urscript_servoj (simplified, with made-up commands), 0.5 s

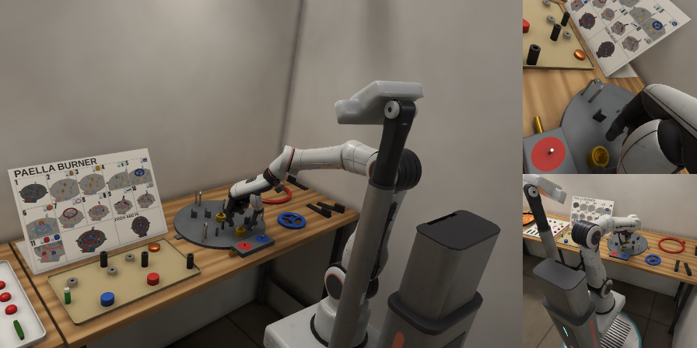R joints 4 -13 126 25 54 -86, 495 83 58, 2 0 -100, 71 70 1, 27, tips 21 33 177, 22 100 178, 9 63 102, -14 57 93, -31 57 83. Torso joints 301. Base. Camera -480 796 760, 72 -57 -39, -58 -81 12
servoj([0.0778, -0.2238, 2.2048, 0.4333, 0.9494, -1.5081])
rq_move(205)
set_thumb([0.021, 0.033, 0.177])
set_index([0.022, 0.100, 0.178])
set_middle([0.009, 0.063, 0.102])
set_ring([-0.014, 0.057, 0.093])
set_little([-0.031, 0.057, 0.083])
set_torso([0.301])
set_base([0.000, 0.000, 0.0000])

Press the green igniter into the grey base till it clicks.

servoj([-0.1509, -0.2818, 2.1258, 0.2673, 0.9399, -1.1512])
rq_move(207)
set_index([0.021, 0.099, 0.178])
set_middle([0.009, 0.062, 0.106])
set_little([-0.030, 0.056, 0.084])
set_base([0.000, 0.000, 0.0002])
